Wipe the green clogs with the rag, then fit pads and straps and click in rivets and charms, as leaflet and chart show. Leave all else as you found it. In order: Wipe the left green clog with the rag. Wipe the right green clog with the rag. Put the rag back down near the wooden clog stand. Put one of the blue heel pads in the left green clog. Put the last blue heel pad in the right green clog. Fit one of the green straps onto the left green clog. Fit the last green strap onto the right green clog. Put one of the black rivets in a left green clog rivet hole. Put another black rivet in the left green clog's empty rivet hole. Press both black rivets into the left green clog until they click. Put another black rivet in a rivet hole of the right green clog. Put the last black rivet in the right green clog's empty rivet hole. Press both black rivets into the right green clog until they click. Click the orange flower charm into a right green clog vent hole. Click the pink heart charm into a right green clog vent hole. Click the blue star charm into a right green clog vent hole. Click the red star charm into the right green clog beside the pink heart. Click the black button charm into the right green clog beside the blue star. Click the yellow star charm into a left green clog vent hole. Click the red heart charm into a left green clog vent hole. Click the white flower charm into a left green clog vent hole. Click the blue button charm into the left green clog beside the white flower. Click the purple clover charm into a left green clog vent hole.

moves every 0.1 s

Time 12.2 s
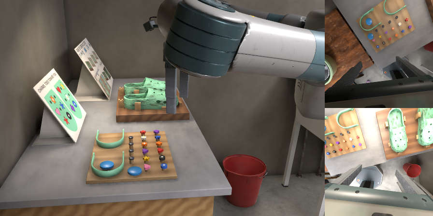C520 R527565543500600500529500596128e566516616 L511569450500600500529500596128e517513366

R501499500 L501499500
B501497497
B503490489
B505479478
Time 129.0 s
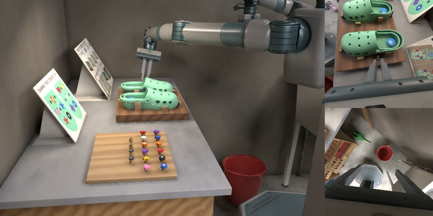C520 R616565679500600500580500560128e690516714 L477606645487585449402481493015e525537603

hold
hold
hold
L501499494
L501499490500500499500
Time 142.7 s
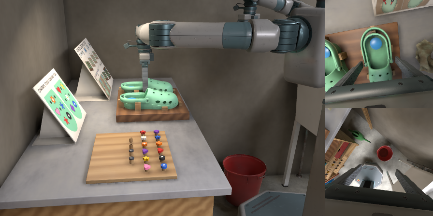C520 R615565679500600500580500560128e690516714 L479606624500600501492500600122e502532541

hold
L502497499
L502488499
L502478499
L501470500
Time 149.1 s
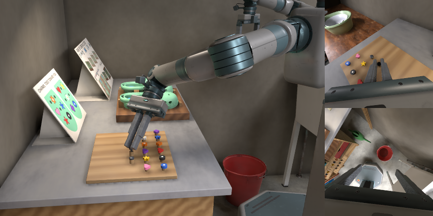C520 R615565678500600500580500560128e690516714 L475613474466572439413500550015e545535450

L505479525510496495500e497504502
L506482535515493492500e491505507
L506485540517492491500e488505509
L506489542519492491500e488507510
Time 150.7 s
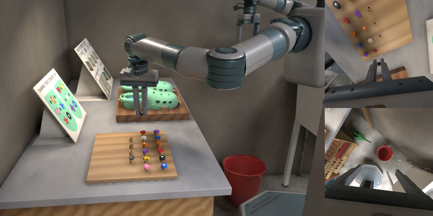C520 R615565678500600500580500560128e691516714 L482604522503598519401500515015e543544453

L507498535522491497500
L507499536523491498500
L506499537523492499500e512517494
L507500539523492499500e513519494
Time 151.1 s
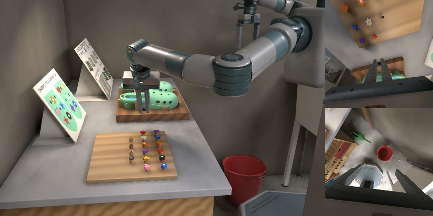C520 R616565678500600500580500560128e691516714 L483604534502590544400500504015e547548451

L507500541522492500500e513521495
L507502542521492500500e512520496
L507503542520492501500e511521498
L507503537517494501500e509519499
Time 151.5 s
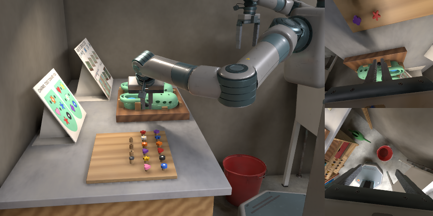C520 R615565678500600500580500560128e690516714 L485605549497577564400501495015e550554449

L506503529513495501500
L504502518508497501500
hold
hold
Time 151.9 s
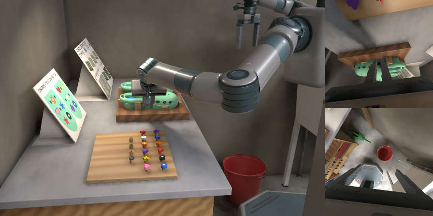C520 R615565678500600500580500560128e690516714 L486606555494571570400500492015e552558449

L502499500
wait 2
L500498505
L498498510
L498499513
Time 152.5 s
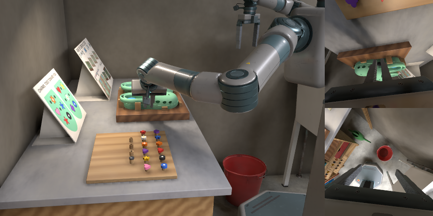C520 R616565678500600500580500560128e690516714 L486606556494571571400500492015e551558450

L498499513
L499499510
L500498509
L501498509
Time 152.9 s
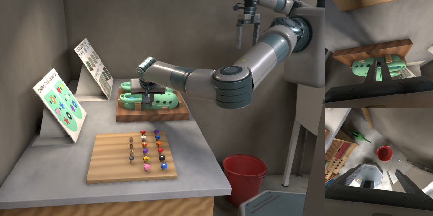C520 R615565679500600500580500560128e690516714 L485606560494571570400500492015e548556451

L501498509
hold
hold
L501499501
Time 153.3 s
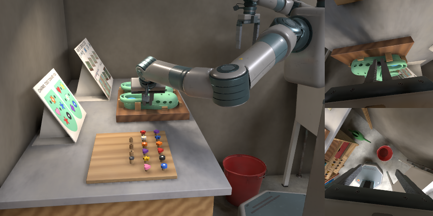C520 R615565678500600500580500560128e690516714 L485606562494571570400500492015e547555452

hold
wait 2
L501498500501501500513
hold
hold
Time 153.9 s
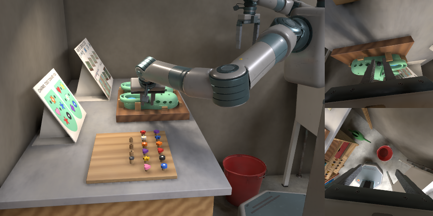C520 R615565679500600500580500560128e690516714 L485606562495570571400500493028e546555452

L501499500
L501499499
L502497493e504504498
L502493486e509506495
L501483478500499500500e513508493
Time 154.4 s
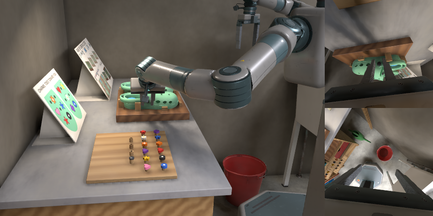C520 R615565679500600500580500560128e690516714 L485605560495570571400500492028e548556452

L500476472
L498477460501498500500
L497484448501497500500
L496491439502496500500e533512484
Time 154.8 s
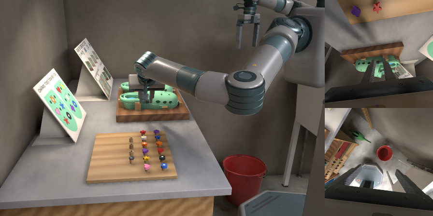C520 R615565679500600500580500560128e690516714 L484598546493569572401501490028e555559447

L496495436502496501500e534515486
L495498435503495501500e531515489
L495500435503495501500e529512490
L495501435503495500500e525509492
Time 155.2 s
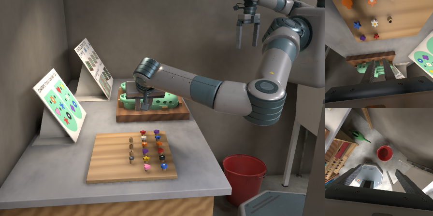C520 R616565678500600500580500560128e690516714 L482598524488567574401500484028e567564443

L495502434503495500500e522507493
L495503434503495500500e519507495
L495505434503495501500e516506496
L495506435502495501500e512506498
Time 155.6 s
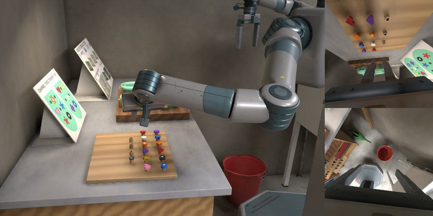C520 R616565678500600500580500560128e690516714 L480599501484564575402500478028e574567441

L495507436502494501500e508503498
L495510436502495501500e504503500
L495512437502495501500
L495516441502496501500
